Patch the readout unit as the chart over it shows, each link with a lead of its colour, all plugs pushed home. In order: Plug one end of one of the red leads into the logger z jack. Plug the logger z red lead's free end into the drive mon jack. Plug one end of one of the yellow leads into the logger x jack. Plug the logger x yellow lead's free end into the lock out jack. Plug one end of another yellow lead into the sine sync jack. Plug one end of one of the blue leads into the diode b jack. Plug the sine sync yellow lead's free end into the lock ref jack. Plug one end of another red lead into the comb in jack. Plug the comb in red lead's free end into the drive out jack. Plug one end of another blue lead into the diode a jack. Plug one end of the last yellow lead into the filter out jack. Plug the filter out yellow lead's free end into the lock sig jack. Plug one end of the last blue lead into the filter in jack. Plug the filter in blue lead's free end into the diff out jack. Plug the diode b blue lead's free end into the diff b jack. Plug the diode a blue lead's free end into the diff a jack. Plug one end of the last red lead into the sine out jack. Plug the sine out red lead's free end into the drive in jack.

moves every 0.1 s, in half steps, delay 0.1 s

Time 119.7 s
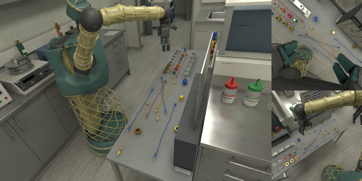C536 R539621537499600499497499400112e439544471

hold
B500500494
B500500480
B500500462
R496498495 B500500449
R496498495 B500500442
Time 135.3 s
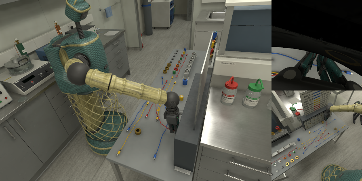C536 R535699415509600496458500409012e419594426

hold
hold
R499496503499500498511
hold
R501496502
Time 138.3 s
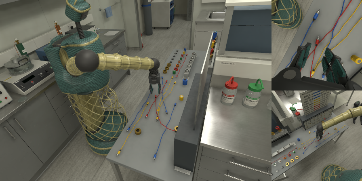C536 R515693508501600503599500486046e430583437

hold
R497520499498500490474
R494542500495496482500
R491554499495496482500e502514495
R496556500498498488500e509520495
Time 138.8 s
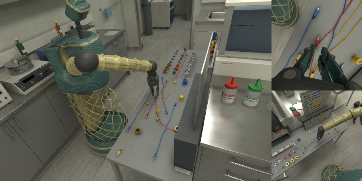C536 R514699508509600501599492487020e429584437

R498550501e515520499
R501538502e516516502
R500526500e511512502
R500516500500500500480e507508502
R498508501
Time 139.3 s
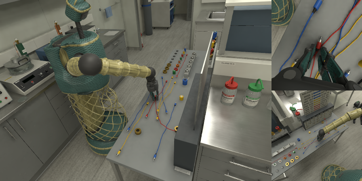C536 R514710508512599501599488488020e432588436

hold
hold
R502496499
R499472492500506500500
R497442480500512500500
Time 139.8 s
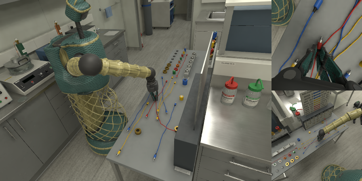C536 R513710508512599501598488487012e432588437

R494420468500518500500e448472481
R493416453501526502500e439476476
R491436426503536503500e430486469
R487456400503546503500e424496465
R485476382503552503500e426508462
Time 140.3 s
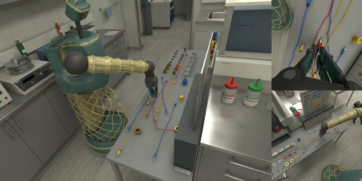C536 R512691494511599499592489463012e418582431

R484490375503554503500e430516463
R486496375503554503500e433520464
R484498375503554503500e437522469
R484498373503556501500e438522472
R483496372503556501500e441522475
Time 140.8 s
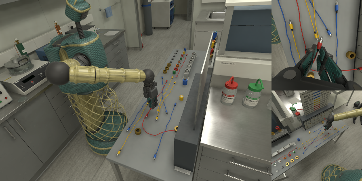C536 R507688460509600499563494422012e398587421

R484496373503556501500e449522479
R484496373503554501500e452520482
R486498373502554499500e458520484
R485496373502556499500e463520486
R486498375502556499500e472518489
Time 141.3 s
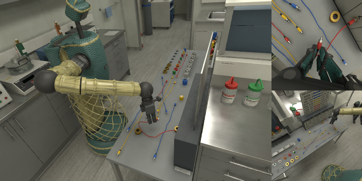C536 R502687425508600498516497401012e383594415

R488500374501554497500e479518491
R497510379501552497500e496514495
R506520388501550497500e516512498
R528540416499540498500e546508504
R545554449499526498500e565510507
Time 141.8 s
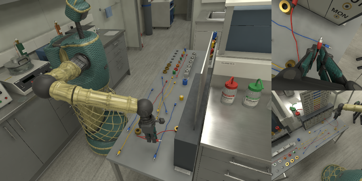C536 R501690393509600498468501405012e380598413

R549548471497514499500e566512509
R542528486497506499500
R524512495
hold
hold
